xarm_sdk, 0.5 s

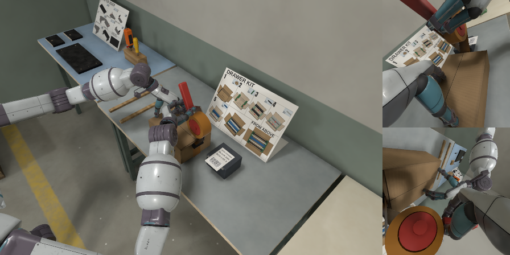R 886 -139 266, 99 4 -15, -6 99 -15, 17, tips 16 35 153, 30 68 153, 5 77 155. L 883 9 123, 2 -1 -100, -71 70 -2, 112, tips 22 7 153, 30 -124 154, 6 -125 154. Base. Camera 361 -809 1009, 44 55 -71, 78 -63 0
right.set_servo_cartesian([886.2, -138.7, 266.4, -135.2, 78.1, -132.1])
right.set_gripper_position(124)
right.move_thumb(16.5, 35.0, 153.4)
right.move_index(30.2, 68.3, 152.6)
right.move_middle(5.0, 77.2, 155.2)
left.set_servo_cartesian([882.9, 9.2, 122.8, -178.8, 0.5, -134.5])
left.set_gripper_position(797)
left.move_thumb(21.6, 7.5, 153.3)
left.move_index(30.2, -124.3, 154.2)
left.move_middle(5.9, -124.6, 154.1)
base.move(0.0, 0.0, 0.0)

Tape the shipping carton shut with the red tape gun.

right.set_servo_cartesian([886.5, -115.6, 270.2, -120.6, 72.8, -118.0])
right.set_gripper_position(13)
right.move_thumb(39.2, 77.7, 135.6)
right.move_index(29.4, 58.4, 148.6)
right.move_middle(6.2, 57.1, 145.2)
left.set_servo_cartesian([884.9, 10.0, 112.9, -178.6, 0.2, -134.2])
left.set_gripper_position(686)
left.move_thumb(22.5, -0.4, 155.1)
left.move_index(30.2, -124.4, 154.2)
left.move_middle(5.0, -122.6, 155.1)
